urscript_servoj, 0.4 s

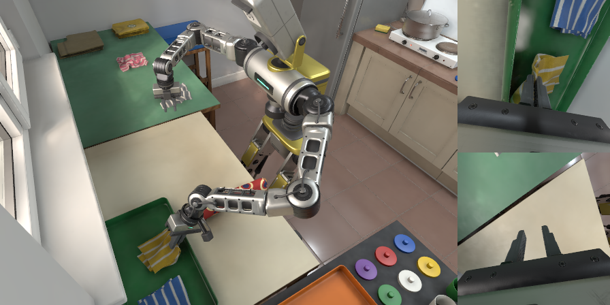R joints 83 75 -87 117 86 -87 -29, 372 -327 113, 0 0 -100, -95 33 0, 31. L joints 72 47 -88 88 52 -57 -37, 586 255 39, 52 2 -85, 85 1 52, 4. Torso joints 375. Base. Camera 645 728 919, -33 -61 -72, -88 47 0
servoj([1.4465, 1.3134, -1.5242, 2.0442, 1.5077, -1.5168, -0.5073]) # right
rq_move(183) # right
servoj([1.2503, 0.8199, -1.5374, 1.5395, 0.9084, -1.0004, -0.6388]) # left
rq_move(247) # left
set_torso([0.375])
set_base([0.000, 0.000, 0.0000])

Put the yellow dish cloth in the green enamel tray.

servoj([1.2414, 0.8107, -1.5345, 1.4877, 0.9132, -0.9625, -0.6701]) # left
rq_move(241) # left
set_base([0.000, 0.000, 0.0001])
